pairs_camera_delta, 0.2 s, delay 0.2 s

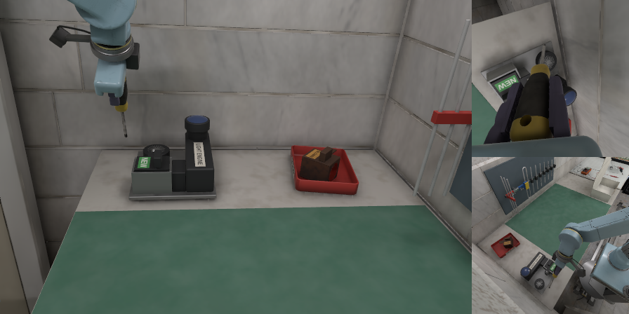R -223 -137 737, -18 52 84, -4 -85 52, 31. Base. Camera 433, 5 -89 -45

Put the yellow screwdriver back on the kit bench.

position x=-3 y=+29 z=+9 rotation rx=+1.7 ry=+16.4 rz=+33.4 grip=-9
